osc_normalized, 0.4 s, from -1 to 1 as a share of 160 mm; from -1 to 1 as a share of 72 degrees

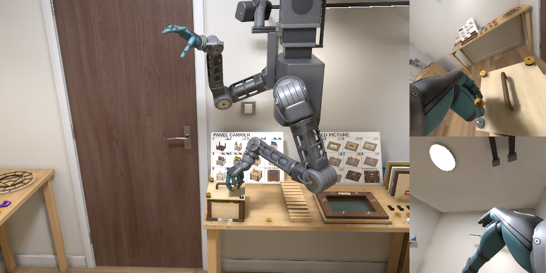R 503 91 834, 53 77 -34, 48 6 88, 96, tips 15 -12 123, 21 106 124, 4 106 125, -13 107 122. L 258 83 173, 0 0 -100, -89 -46 0, 17, tips 15 -31 124, 23 -62 125, 6 -63 125, -10 -43 56. Base. Camera 210 1598 992, 11 -93 -35, -99 -11 -3

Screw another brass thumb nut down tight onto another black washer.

[0.000, 0.000, 0.000, 0.000, 0.000, 0.000, -1.00, 0.000, 0.000, 0.000, 0.000, 0.000, 0.000, 0.000, 0.000, 0.000, 0.000, 0.000, 0.000, -0.116, 0.111, 0.010, 0.003, 0.001, -0.191, 0.96, 0.000, 0.000, 0.000, 0.000, 0.000, 0.000, 0.000, 0.000, 0.000, 0.000, 0.000, 0.000, 0.000, 0.000, 0.000]
